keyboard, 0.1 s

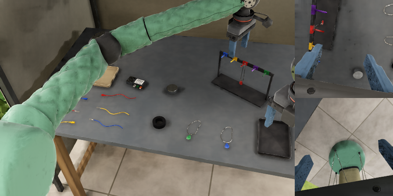R 295 611 470, 0 100 0, 60 0 -80, 110. L 283 701 954, 0 100 0, -70 0 -71, 70. Camera 965, -5 70 72, 100 8 0

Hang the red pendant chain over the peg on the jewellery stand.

esc
